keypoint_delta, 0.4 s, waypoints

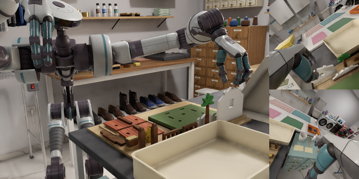R -242 75 702, 0 100 0, 26 0 -97, 119, tips 21 -14 152, 30 130 154, 6 130 155. L 359 212 963, 2 100 -3, -59 3 80, 32, tips 21 -32 153, 30 -84 155, 6 -84 154. Camera 396, -1 24 97, 100 3 0

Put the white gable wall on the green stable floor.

R500500500 L501513499497500504503500496t500500500i500501500m500500500
